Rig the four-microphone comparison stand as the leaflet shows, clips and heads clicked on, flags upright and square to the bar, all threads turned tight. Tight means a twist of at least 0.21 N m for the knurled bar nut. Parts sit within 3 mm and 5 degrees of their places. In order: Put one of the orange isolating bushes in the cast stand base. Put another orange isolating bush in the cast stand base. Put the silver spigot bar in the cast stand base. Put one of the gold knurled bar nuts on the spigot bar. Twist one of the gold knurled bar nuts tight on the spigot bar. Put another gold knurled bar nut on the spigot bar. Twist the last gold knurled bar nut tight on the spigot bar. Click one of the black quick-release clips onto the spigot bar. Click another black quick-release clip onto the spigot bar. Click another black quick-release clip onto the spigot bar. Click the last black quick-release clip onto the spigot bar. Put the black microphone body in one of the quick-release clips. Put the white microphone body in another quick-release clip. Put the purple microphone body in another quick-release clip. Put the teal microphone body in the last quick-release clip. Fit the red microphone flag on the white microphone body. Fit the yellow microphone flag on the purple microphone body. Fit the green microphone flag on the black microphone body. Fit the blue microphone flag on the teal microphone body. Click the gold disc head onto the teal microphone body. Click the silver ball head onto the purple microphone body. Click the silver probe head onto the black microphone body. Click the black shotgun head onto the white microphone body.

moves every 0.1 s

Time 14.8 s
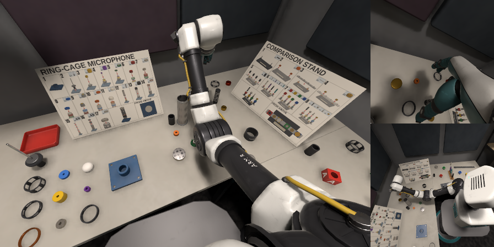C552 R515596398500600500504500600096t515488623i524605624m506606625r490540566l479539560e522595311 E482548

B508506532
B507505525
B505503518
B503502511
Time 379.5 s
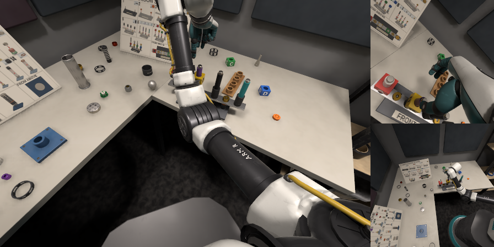C554 R513575389500600500536500593061t515509624i524585625m507585625r490540566l478539560e511584311 E482548

R503501502 B528448552
B530444557
B532441560
B532442559
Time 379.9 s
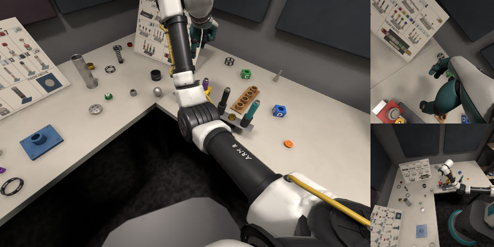C555 R513576388500600500536501593061t515509624i524585625m507585625r490540566l478539560e509584309 E482548

B530446555
B526451550
B521459541
B515471530
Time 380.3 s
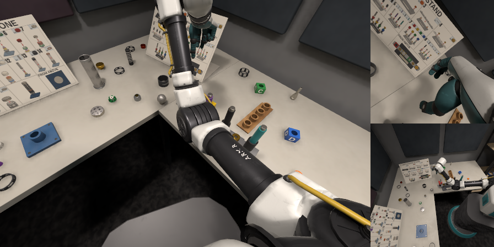C555 R512576387500600499536501593061t515509624i524585625m507585625r490540566l478539560e508584309 E482548

B509483518
hold
hold
hold
